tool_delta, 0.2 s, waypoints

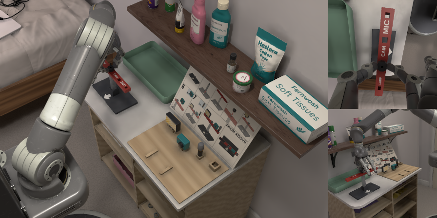R -237 1186 1263, 0 100 0, -79 0 -61, 22, tips 0 -25 175, 30 114 166, 0 21 177, -30 114 165. Camera 1371, 0 76 65, 100 0 0

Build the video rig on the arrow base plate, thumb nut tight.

R500501499500500551485t500522492i500492505m500468485r500492505
